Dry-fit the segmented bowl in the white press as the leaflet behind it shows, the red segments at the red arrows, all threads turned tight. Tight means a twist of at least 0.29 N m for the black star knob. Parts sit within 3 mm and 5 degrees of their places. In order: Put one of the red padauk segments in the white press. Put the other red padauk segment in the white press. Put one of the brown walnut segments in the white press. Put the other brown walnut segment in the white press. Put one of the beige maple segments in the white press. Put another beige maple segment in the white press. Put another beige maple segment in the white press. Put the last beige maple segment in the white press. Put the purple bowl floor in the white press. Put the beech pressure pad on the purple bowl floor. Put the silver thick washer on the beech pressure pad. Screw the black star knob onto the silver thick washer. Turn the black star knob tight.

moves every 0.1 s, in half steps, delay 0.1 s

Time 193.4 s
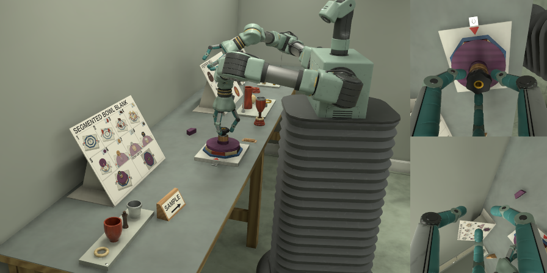C522 R507611751418557495553572456052t500466646i529517646m470517646e606595799 L521667685500600500593500537053t500534647i530483647m470483646e529585619

L502498499500360500500
L501496498502360501500t500501500
L503498497502360501500
L503498497500360500500
L502498499500360500500
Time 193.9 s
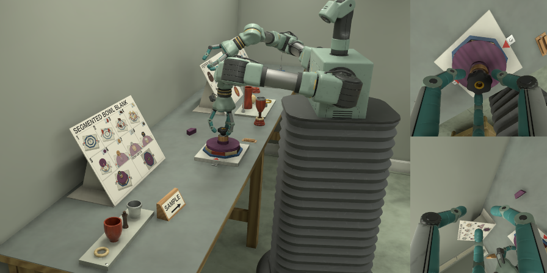C522 R506611751418557495553572456052t500466646i529517646m470517646e606595799 L522667685500600500526500596055t500535647i531482647m470482647e528589617

L501498498500360500500
L502498499500360500500
L502498499500360500500
L503496497500360500500
L503498497500360500500
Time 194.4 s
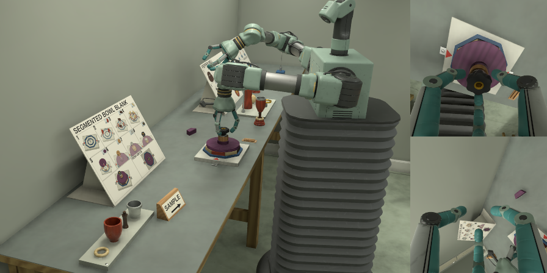C522 R506611751418557495553572456052t500466646i529517646m470517646e606595799 L521667686500600500431500573055t500535647i531482647m470482647e527593617

L503498497500360500500
L502498499500360500500
L501498498500360500500e498536499
L502496499500372500500t500495500i496502500m505503500
L503498497500392500500
